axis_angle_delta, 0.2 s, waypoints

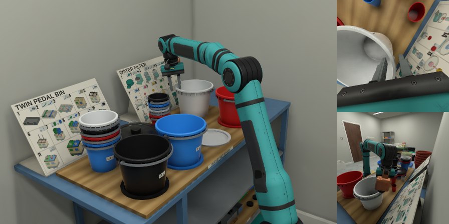R 768 -356 161, -10 -7 -99, 81 57 -12, 30. Camera -248 1043 722, 56 -74 -37, -80 -59 -4

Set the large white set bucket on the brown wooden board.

position: 0.0 0.0 -0.1; rotation: -0.62 -0.78 -0.01 0.4; gripper: 0.7
